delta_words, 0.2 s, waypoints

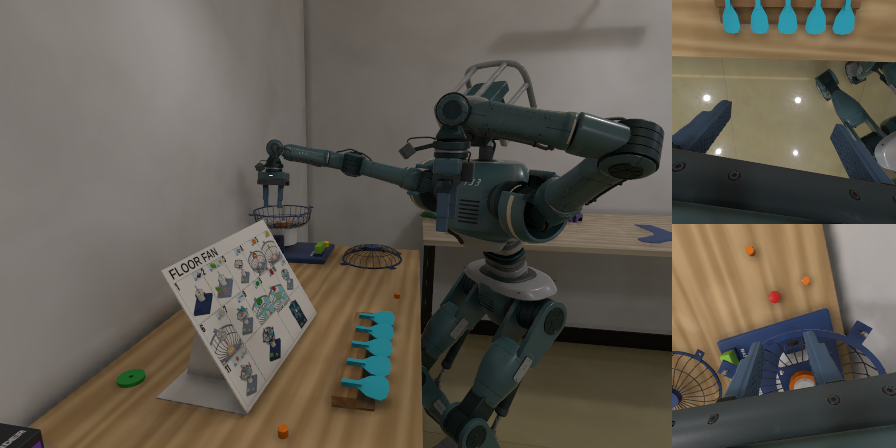R -238 278 1486, -5 98 -17, -96 0 26, 44. L 220 176 785, 0 100 0, 39 0 92, 110. Base. Camera 507, 0 23 97, 100 0 0

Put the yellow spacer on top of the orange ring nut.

R left 12 down 10 near 64 tipnear 6 cw 2 tipleft 2 L right 0 B500500500
